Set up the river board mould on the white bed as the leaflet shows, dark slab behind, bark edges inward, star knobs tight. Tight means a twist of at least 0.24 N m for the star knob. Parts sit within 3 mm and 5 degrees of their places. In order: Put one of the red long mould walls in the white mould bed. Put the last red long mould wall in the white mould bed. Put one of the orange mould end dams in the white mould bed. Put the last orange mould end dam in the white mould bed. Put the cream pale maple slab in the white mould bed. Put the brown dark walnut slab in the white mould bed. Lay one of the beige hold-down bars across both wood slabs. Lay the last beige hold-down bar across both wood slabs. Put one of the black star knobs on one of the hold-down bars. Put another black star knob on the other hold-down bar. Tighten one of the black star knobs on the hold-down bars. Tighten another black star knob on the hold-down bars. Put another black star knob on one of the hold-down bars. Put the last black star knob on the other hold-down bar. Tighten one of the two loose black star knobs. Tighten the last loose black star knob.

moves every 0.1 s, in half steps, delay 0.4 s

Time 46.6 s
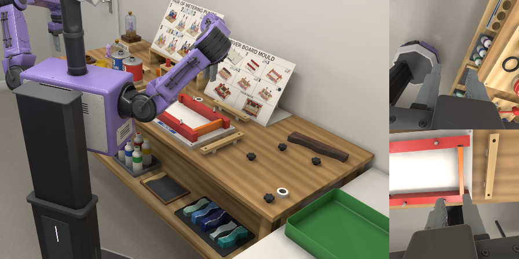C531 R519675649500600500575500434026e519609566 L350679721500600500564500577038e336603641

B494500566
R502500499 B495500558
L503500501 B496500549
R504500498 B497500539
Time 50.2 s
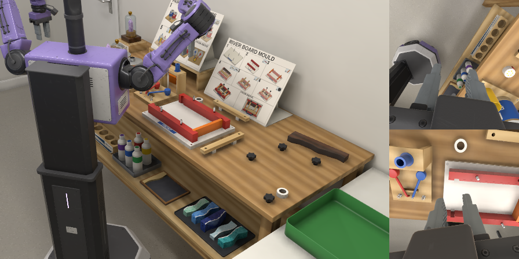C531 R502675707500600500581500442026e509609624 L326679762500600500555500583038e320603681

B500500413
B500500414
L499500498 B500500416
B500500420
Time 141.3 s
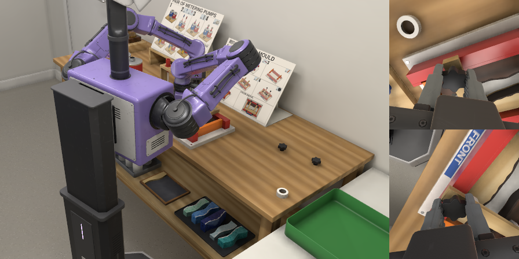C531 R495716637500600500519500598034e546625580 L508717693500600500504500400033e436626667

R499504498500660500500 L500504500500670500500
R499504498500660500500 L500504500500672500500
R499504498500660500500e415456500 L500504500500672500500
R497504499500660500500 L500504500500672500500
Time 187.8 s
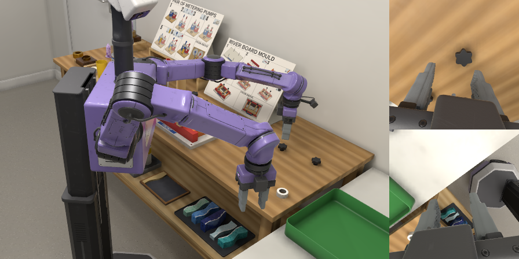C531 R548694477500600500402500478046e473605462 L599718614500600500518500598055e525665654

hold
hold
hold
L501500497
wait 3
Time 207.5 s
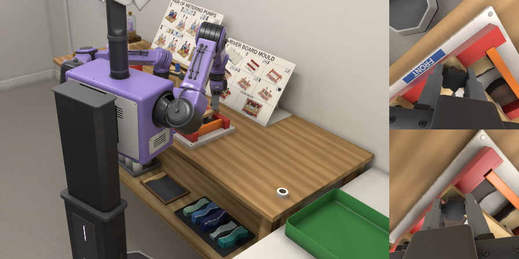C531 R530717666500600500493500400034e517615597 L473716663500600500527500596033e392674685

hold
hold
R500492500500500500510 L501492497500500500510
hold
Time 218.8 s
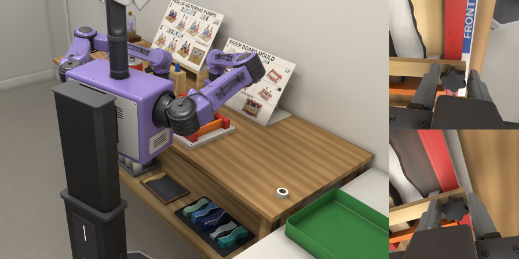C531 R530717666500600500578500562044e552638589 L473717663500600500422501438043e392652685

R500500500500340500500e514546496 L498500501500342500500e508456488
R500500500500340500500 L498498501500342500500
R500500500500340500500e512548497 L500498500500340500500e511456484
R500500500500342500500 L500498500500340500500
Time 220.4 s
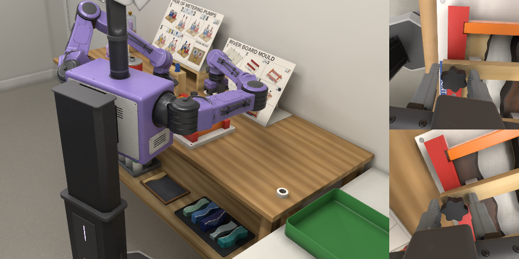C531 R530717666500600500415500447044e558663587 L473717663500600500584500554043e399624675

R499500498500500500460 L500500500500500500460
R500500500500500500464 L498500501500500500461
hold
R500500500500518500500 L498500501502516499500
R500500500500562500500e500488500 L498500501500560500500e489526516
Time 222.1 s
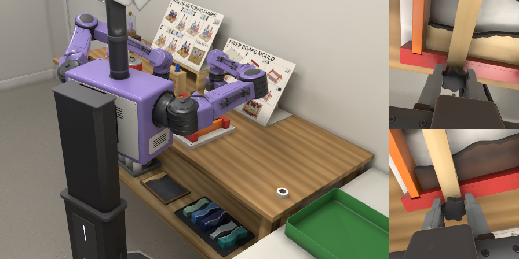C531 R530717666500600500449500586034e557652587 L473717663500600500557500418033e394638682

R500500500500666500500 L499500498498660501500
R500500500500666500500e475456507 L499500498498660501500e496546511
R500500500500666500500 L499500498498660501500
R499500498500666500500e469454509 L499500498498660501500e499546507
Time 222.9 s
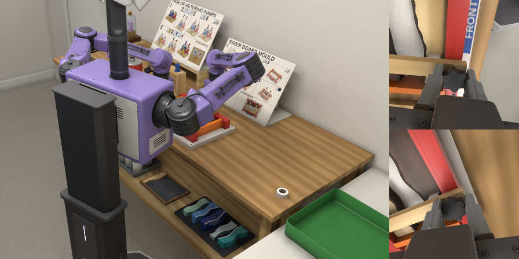C531 R530717666500600500593500536034e552638589 L473717663500600500412500452033e392652685

R499500498500666500500 L499500498500660500500
R499500498500666500500e447458514 L499500498500660500500e502544499
R499500498500666500500 L499500498500660500500
R499500498500666500500e444464516 L499500498500660500500e504546498
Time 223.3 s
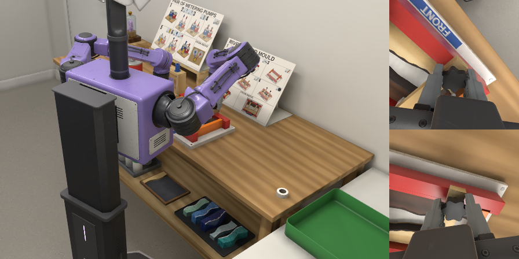C531 R530717666500600500587500451034e546630590 L473717663500600500406500533033e392659686

R499500498500666500500 L499500498500658500500
R499500498500666500500 L499500498500658500500e505544496
R499502498500666500500 L499500498500660500500
R499502498500666500500 L499500498500660500500e504548494
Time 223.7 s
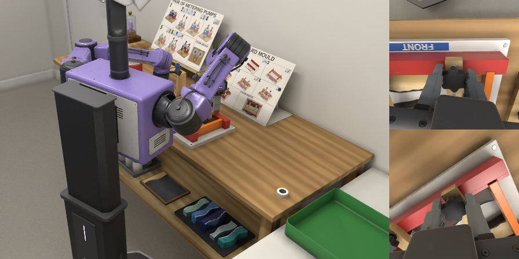C531 R530717666500600500519500402034e538623592 L473718663500600500462500592033e392665686

R500500500500648500500e422482521 L499500498500642500500
R500500500500604500500 L499500498500600500500
hold
hold
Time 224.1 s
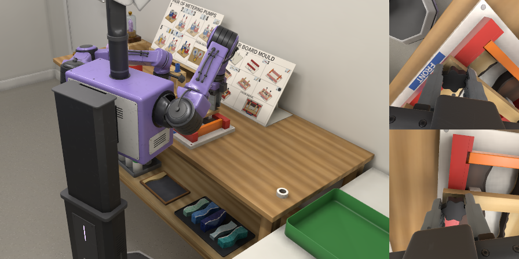C531 R530717666500600500437500423034e529618595 L473718663500600500543500590033e392671685

hold
hold
hold
R500500500500500500510 L500500500500500500510
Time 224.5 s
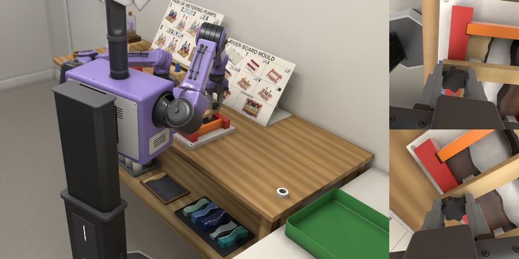C531 R530718666500600500406500467034e519616597 L473718663500600500582500557033e393677685

hold
hold
hold
R499500498500482500500 L500500500500482500500
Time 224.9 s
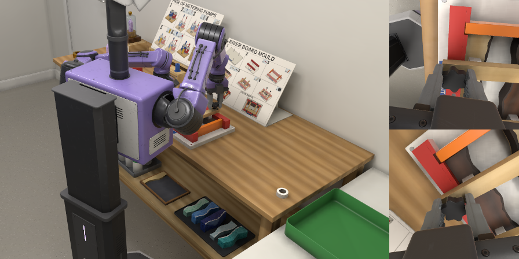C531 R530718666500600500405500468034e518616597 L473718663500600500583500555034e393677684

R499500498500436500500 L500500500500440500500
R499500498500390500500e547508488 L499500498500396500500e495470504
R500500500500356500500 L500498500500364500500
R500500500500340500500 L500500500500348500500e493462505
R501500502500334500500 L500500500500344500500
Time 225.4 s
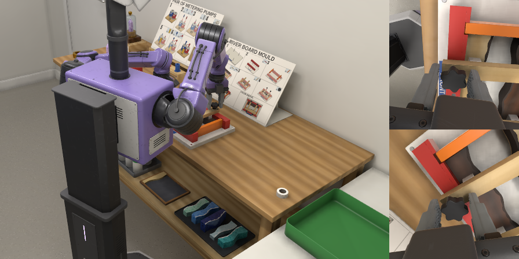C531 R530718666500600500406500467044e519616597 L473718663500600500583500556043e393677685

R501500502500332500500e570530481 L500500500500342500500e497460503
R500500500500332500500 L500498500500340500500
R500500500500332500500 L500498500500340500500e501458502
R502498499501332502500 L500498500501340502500
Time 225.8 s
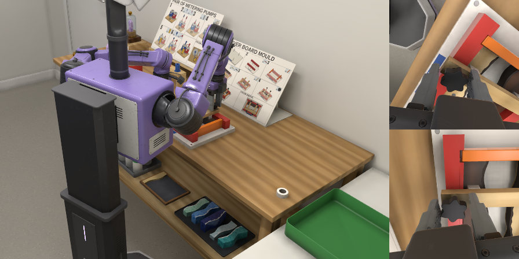C531 R530718666500600500444500417044e526617596 L473718663500600500536500593043e392672685

R502498499501332502500e560544483 L500500500501340502500e500462500
R500500500500332500500 L500500500500340500500
R501500502500332500500e553548486 L500500500500342500500e500462496
R501500502500332500500 L500500500500342500500
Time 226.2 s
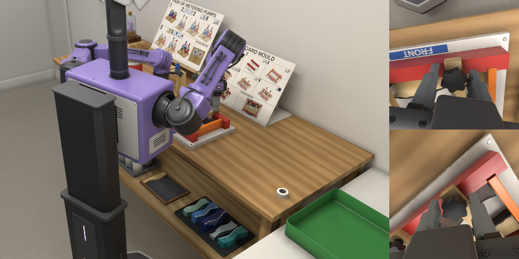C531 R530718666500600500528500404044e536622593 L473718663500600500455500589043e392665686

R503500501500334500500e545552489 L498500501500342500500e502460495
R502500499500334500500 L500500500500340500500
R502500499500332500500e536552489 L500500500500340500500e502462495
R500500500500332500500 L500498500500340500500
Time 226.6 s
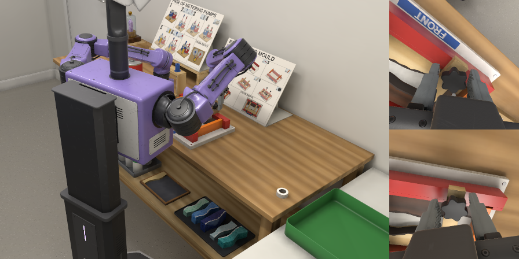C531 R530718666500600500592500461044e544629591 L473718663500600500404500526043e392659686

R500500500500332500500e529552492 L500498500500340500500e506460493
R500500500500332500500 L500498500500340500500
R500500500500332500500e524550494 L499500498498342501500e507458491
R500500500500332500500 L499500498498342501500
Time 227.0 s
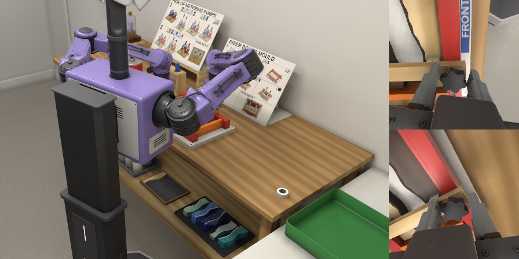C531 R530718666500600500589500546044e551636589 L473718663500600500416500446043e392652685

R500500500501332502500e517550495 L498500501500342500500e508458488
R500500500501332502500 L498500501500340500500
R500500500500332500500e513548494 L498500501500340500500e509456485
R500500500500332500500 L500500500500340500500
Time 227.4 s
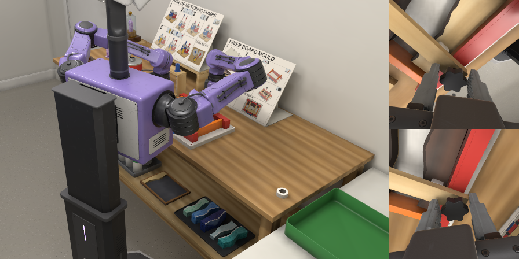C531 R530718666500600500520500598044e555644588 L473718663500600500484500401043e393646684

R500500500500350500500 L500498500500340500500e514452481
R502500499500396500500 L500498500500342500500
R502500499500442500500 L500498500500342500500e516450476
L500500500500342500500
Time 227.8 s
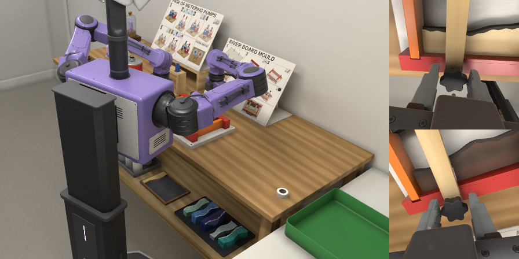C531 R530718666500600500437500577044e557651588 L473718663500600500562500422043e394639682

L500500500500358500500e517452473
L500500500500400500500
hold
hold
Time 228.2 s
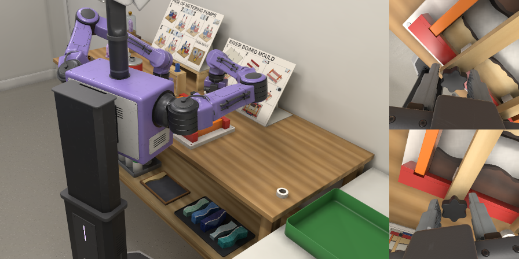C531 R530718666500600499403500524044e558656587 L473718663500600500600500494043e397631679

hold
L500500500500498500500
hold
L500498500
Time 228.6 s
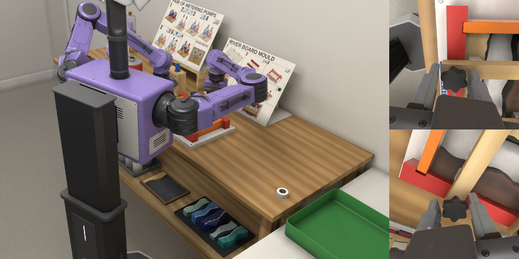C531 R530718666500600499402500520044e558656587 L473718663500600500585500553043e399625675

R500500500500500500460 L500498500500500500460
R500500500500500500460 L498498501500500500460
R500500500500500500460 L500500500500500500464
R500500500500500500490
R500500500500518500490 L498500501500518500500
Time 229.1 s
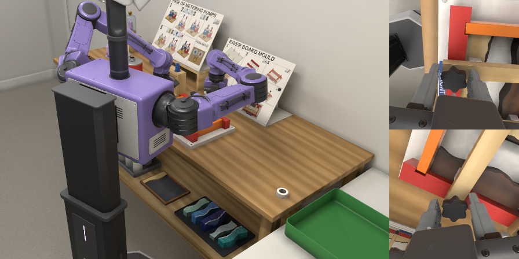C531 R530718666500600499402500520044e558656587 L473718663500600500583500555043e399624675

R500500500500560500490e499490498 L500500500500560500500e489526516
R500500500500604500500 L500500500500606500500
R500500500500636500500 L500500500500636500500e480552528
R500500500502650499500 L500500500500652500500
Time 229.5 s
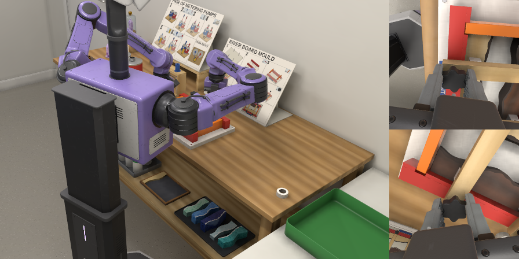C531 R530718666500600499402500520034e558656587 L473718663500600500583500555033e399624675

R500500500502656499500e492460501 L500500500500656500500e481556526
R500500500500658500500 L500500500500658500500
R500500500500658500500e488460503 L500500500499658498500e481556521
R500500500500658500500 L500500500500658500500
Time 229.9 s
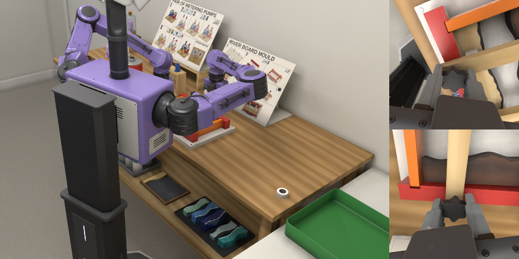C531 R530718666500600499424500565034e557653587 L473718663500600500600500507033e397629677

R500500500500658500500e482456503 L500500500500660500500e488552518
R500500500500660500500 L500500500498660501500
R500500500499660498500e476456506 L500500500498660501500e490552513
R500500500499660498500 L500500500498660501500
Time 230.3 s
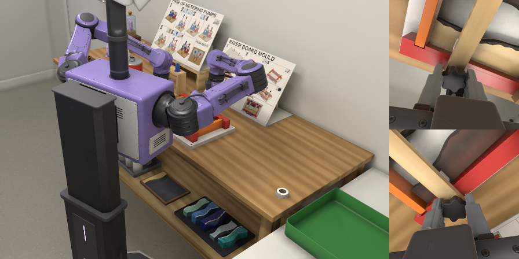C531 R530718666499600500497500600034e556647588 L473718663500600500573500431033e395637681

R500500500499658498500e473456507 L499500498498658501500e493548509
R500500500499658498500 L501500497498658501500
R500500500499658498500 L501500497498660501500e495546509
R500500500500660500500 L501500497498660501500
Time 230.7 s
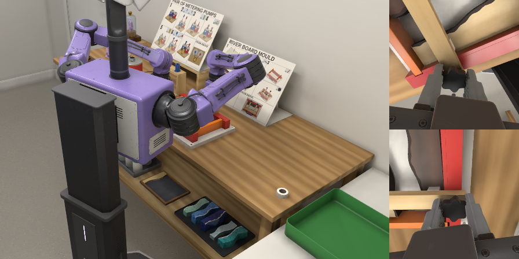C531 R530718666499600500572500569034e553639588 L473718663500600500497500400033e393644684

R500500500500660500500e457456512 L501500497498660501500e498546505
R500500500500660500500 L499500498498660501500
R500500500500658500500e452462514 L499500498498660501500e499544503
R500500500500658500500 L499500498498660501500
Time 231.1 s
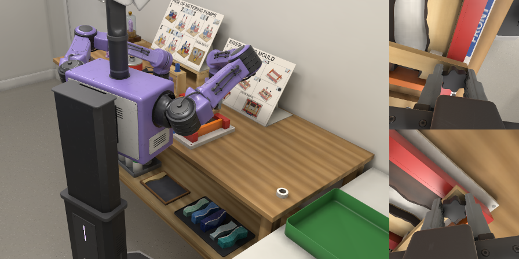C531 R530718666500600500600500493034e548633590 L473718663500600500424500435033e392651685

R500500500500658500500 L499500498500660500500e501542502
R500500500500660500500 L499500498500658500500
R500500500500660500500e442470516 L499500498500658500500e502544499
R500500500500660500500 L499500498500658500500
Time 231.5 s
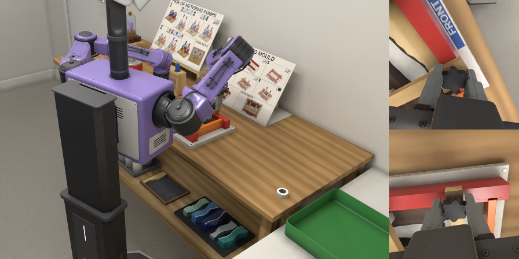C531 R530718666500600500562500421034e541626591 L473718664500600500401500513033e392657686

R500500500500658500500 L499500498500660500500e501546497
R500500500497658499500 L499500498500660500500
R499500498497658499500 L499500498500660500500e505546496
R500500500497642499500e424490520 L499500498500660500500
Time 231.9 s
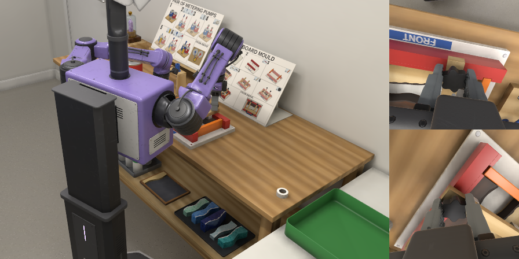C531 R530718666500600500483500401034e532620594 L473718663500600500443500582033e392663686

R500500500500598500500 L499500498500660500500
R500500500500554500500 L499500498500642500500e504542494
L499500498500600500500
hold
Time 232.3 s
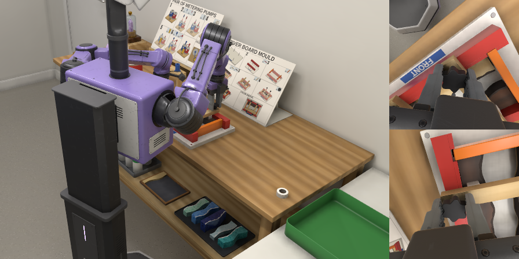C531 R530718666500600500416500446034e523616596 L473718663500600500523500597033e392670685

hold
hold
hold
hold
